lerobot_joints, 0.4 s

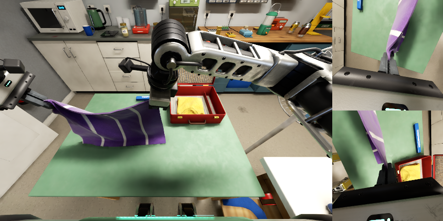R joints 85 16 -76 114 -106 93 4, 381 36 259, 27 21 -94, 96 -1 27, 3. L joints 98 93 -89 114 -81 80 -71, 381 393 259, 27 -21 -94, -96 0 -28, 3. Torso joints 456. Base. Head 0 49. Camera 118 0 526, 66 0 -75, 0 -100 0
{"right_j1.pos": 85.5, "right_j2.pos": 16.3, "right_j3.pos": -76.5, "right_j4.pos": 113.9, "right_j5.pos": -106.1, "right_j6.pos": 92.6, "right_j7.pos": 3.6, "right_grip.pos": 3, "left_j1.pos": 98.0, "left_j2.pos": 93.4, "left_j3.pos": -88.5, "left_j4.pos": 114.3, "left_j5.pos": -81.0, "left_j6.pos": 79.8, "left_j7.pos": -70.6, "left_grip.pos": 3, "t1.pos": 455.5, "forward.pos": 0.0, "left.pos": 0.0, "turn_left.pos": 0.0, "pan.pos": -0.1, "tilt.pos": 48.6}

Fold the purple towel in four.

{"right_j1.pos": 82.5, "right_j2.pos": 16.7, "right_j3.pos": -78.1, "right_j4.pos": 106.2, "right_j5.pos": -106.6, "right_j6.pos": 88.7, "right_j7.pos": -4.2, "right_grip.pos": 0, "left_j1.pos": 94.4, "left_j2.pos": 86.3, "left_j3.pos": -90.8, "left_j4.pos": 106.5, "left_j5.pos": -81.7, "left_j6.pos": 77.3, "left_j7.pos": -71.9, "left_grip.pos": 0, "t1.pos": 455.4, "forward.pos": -0.2, "left.pos": 0.0, "turn_left.pos": 0.0, "pan.pos": 0.0, "tilt.pos": 48.6}
